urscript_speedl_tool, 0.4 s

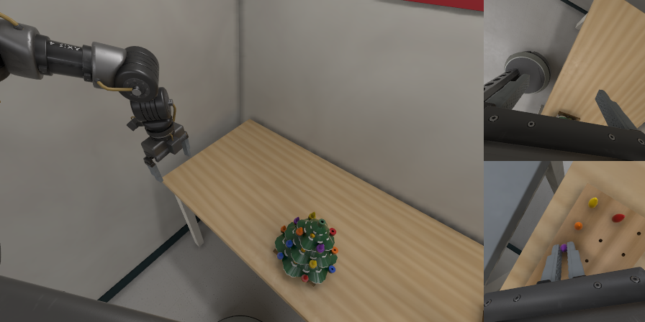R 732 772 -104, 1 94 -34, -100 0 -3, 11. L -207 477 421, 0 100 0, 52 0 85, 110. Base. Camera 814, 0 74 67, 100 0 0

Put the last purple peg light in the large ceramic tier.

speedl(in_tool([-0.093, 0.121, -0.117, 0.00, 0.01, 0.00]), a=5) # right
rq_move(235) # right
speedl(in_tool([0.000, 0.000, 0.000, 0.00, 0.00, 0.00]), a=5) # left
rq_move(0) # left
set_base([0.000, 0.000, 0.000])
